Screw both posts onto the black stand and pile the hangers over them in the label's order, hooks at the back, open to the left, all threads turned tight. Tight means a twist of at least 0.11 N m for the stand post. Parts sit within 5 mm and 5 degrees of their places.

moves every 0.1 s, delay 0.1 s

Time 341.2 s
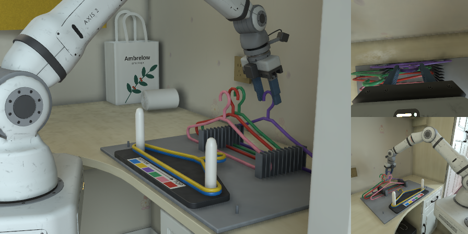C513 R567563565530594516549500413051e485473498

R500499500500500500490
R500497500500500500490
R500484500500500499490
R500469500
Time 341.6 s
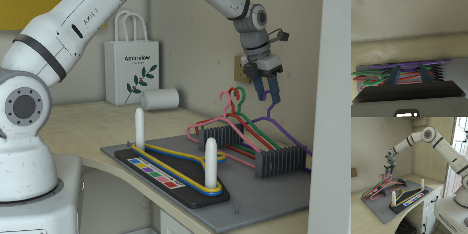C513 R567562565529594516549500413049e485473498

R499450500
R499439500
R500433500
R500433501
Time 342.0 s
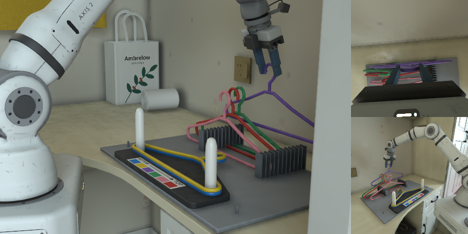C513 R567540565530594516549500413049e482468495

R500433500
R495437498500500502500
R476460486496500509500
R456486475491500516500
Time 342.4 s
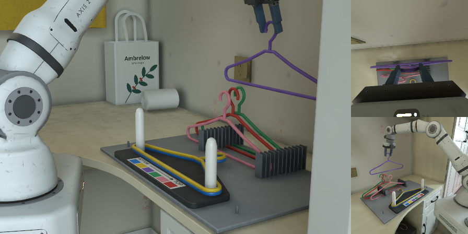C513 R565513564528595516549500413049e480466494

R443507468488500521500
R438518466488500522500
R437524465488500523500
R437524465487500523500
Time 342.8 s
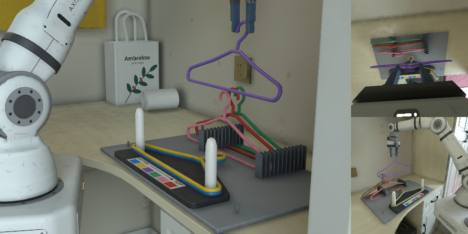C513 R542517551500600500549500413049e474460489

R439525466487500523500
R445526469488500522500
R463529479492500514500
R482531490496500506500
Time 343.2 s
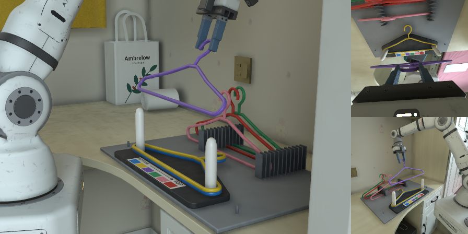C513 R519527537470594483549500413049e469456485

R494522497499500502500
hold
hold
hold
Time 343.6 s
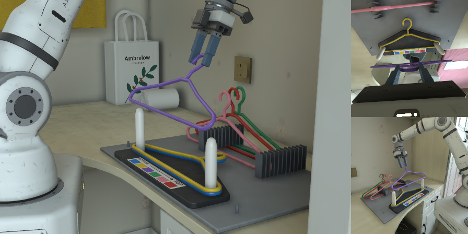C513 R516534536467593482549500413049e470456486

R500514500
R501527500
R507533504502500496500
R514531507506500490500
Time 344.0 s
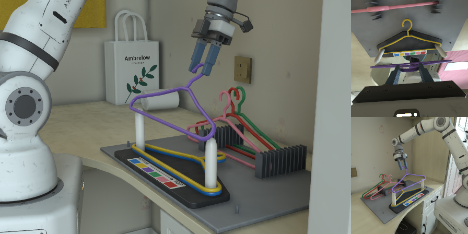C513 R517542536468593482549500413049e471457487

R518529509509500484500
R521529511511500479500
R519530511511500478500
R515533508511500479500
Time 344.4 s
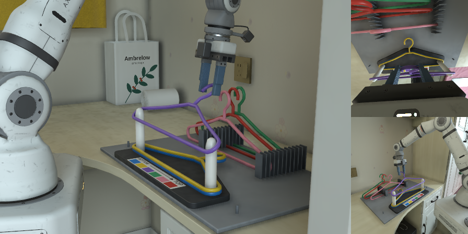C513 R524554541491599495549500413049e470456486

R512540506510500481500
R509546504509500484500
R507548504507500487500
R506546503505500489500
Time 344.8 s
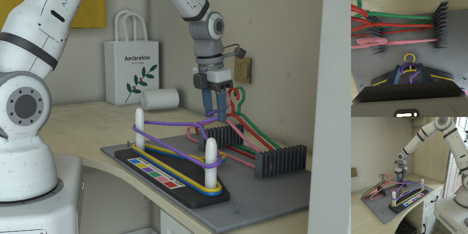C513 R529572543515599509549500413049e468456487

R505543502504500491500
R504539502503500494500
R503531501502500497500
R501524500
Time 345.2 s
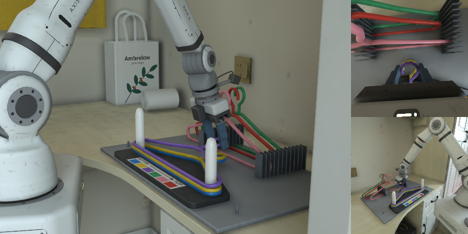C513 R531590544525596514549500413049e473461493

R500513500
hold
hold
R500501500500500500515
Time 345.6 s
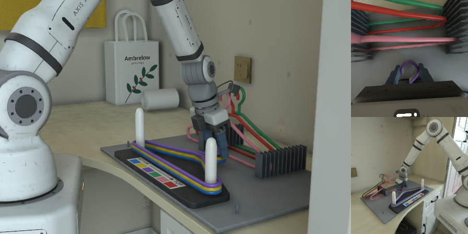C513 R531594544525596514549500413049e476464495

hold
hold
hold
hold
hold
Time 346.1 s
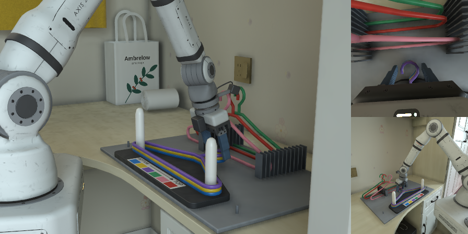C513 R531595544525596514549500413064e476465496

R500497500
R500486500
R500470500
R499452499
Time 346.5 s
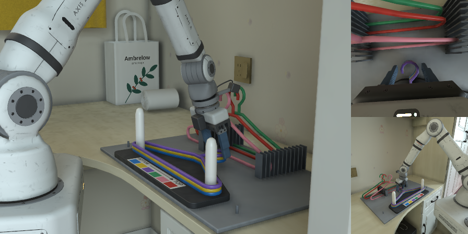C513 R531592544525596514549500413064e475463495

R499440499
R498433500
R499433502
R504437511500500499500
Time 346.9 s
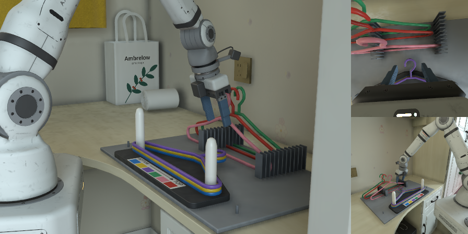C513 R530569544525596514549500413064e465453485

R510446524
R517467542500500499500
R523489556501500499500
R527501563501500498500
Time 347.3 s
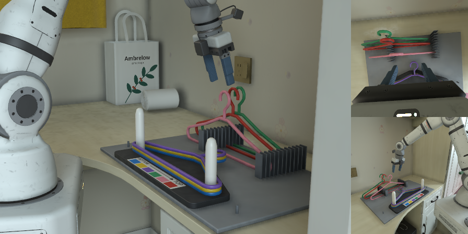C513 R534546553527595515549500413064e461451483

R526503561501500498500
R519507548502500498500
R513512531502500498500
R507509515
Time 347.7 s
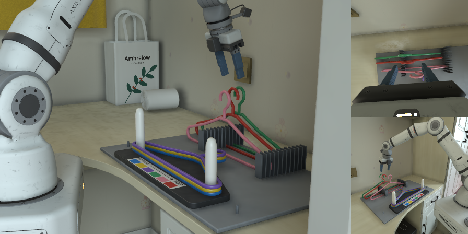C513 R544547578528595516549500413064e471464499

hold
hold
hold
hold
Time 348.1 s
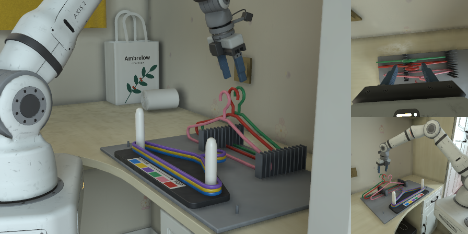C513 R545550581530594517549500413064e472467502

R504513502
R508525504
R510532505
R509528505500500500460
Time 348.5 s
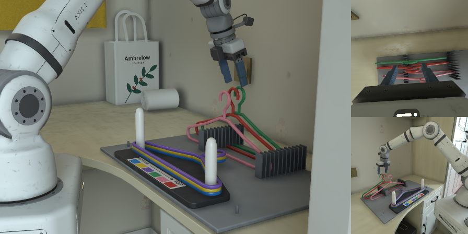C513 R547555582530594517549500413064e474470504

R505517503500500500460
R502506501500500500460
R500500499500500499460
R500499499500500499460
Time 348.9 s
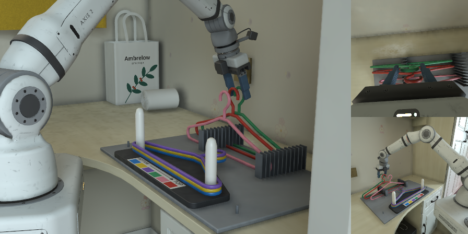C513 R549563584529594517549500413053e477474507

R500500500500500500490
R500497500500500500490
R500484500500500500490
R500468500
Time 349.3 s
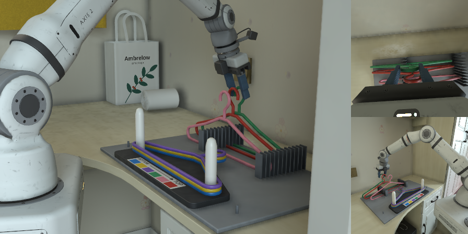C513 R549562584530594517549500413049e477474507

R500451500
R500440500
R500433501
R500433501
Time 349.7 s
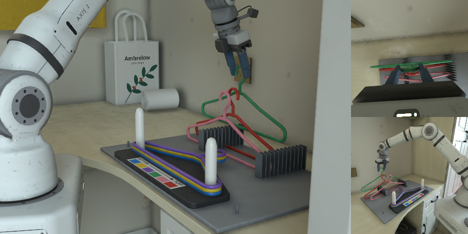C513 R549544584530594517549500413049e474469503

R500433500
R497438495499500501500
R484459478495500508500
R471485459491500516500
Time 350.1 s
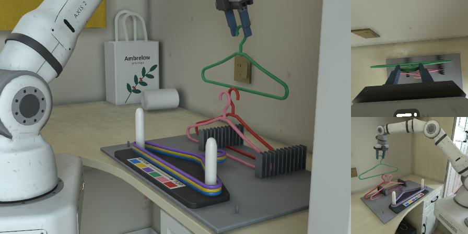C513 R549516583529594516549500413049e473467502

R463506447489500521500
R460518443488500523500
R458524442487500523500
R459525442487500523500
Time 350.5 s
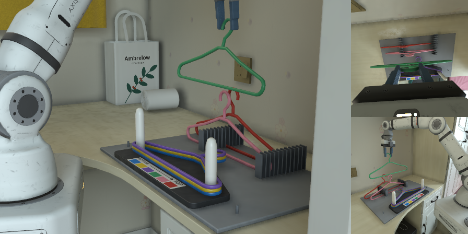C513 R535515563503600502549500413049e471460493

R460525444488500523500
R463526449489500521500
R475529466492500514500
R488531484496500506500
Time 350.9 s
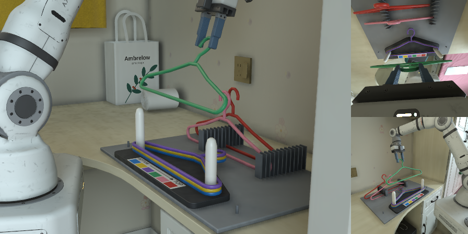C513 R519526540473595485549501413049e469455486

R496522495
R499509498
R500501499500500500500
R500500500
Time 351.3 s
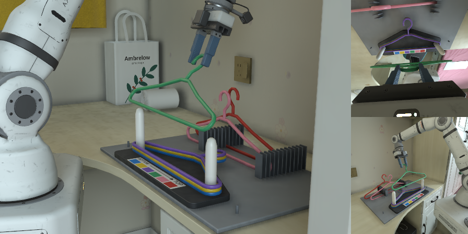C513 R516534536468593482549500413049e469456485

R500502500
R500513500
R501525501
R507531504502500496500
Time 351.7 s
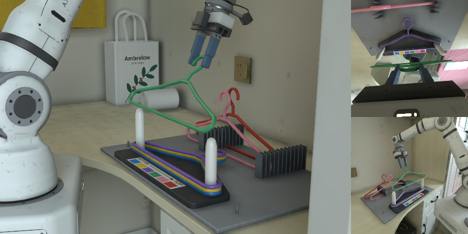C513 R516536536468593482549500413049e470456486

R513530506505500490500
R517528509509500485500
R520528511511500480500
R519530510511500478500
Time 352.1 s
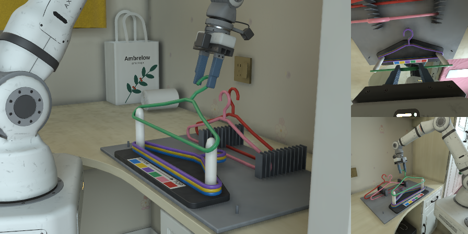C513 R521549539479597488549500413049e471457487

R516532508511500479500
R513538506510500481500
R510543505509500483500
R507546504507500486500
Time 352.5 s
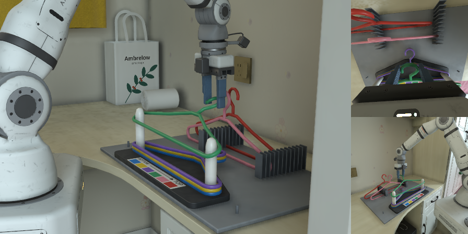C513 R528563542507600505549501413049e468455485

R506545503505500489500
R505542502504500492500
R504537502503500494500
R503530501502500496500
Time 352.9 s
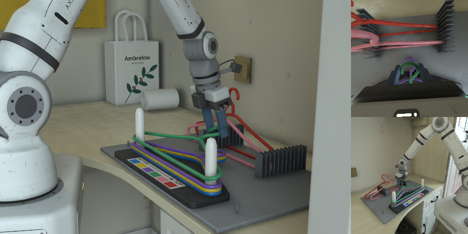C513 R530582544522597513549500413049e471459490

R501523500
R500513500
hold
hold
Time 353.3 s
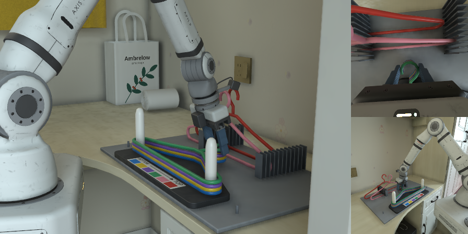C513 R531592544525596515549500413049e475463494

R500502500500500501515
hold
hold
hold
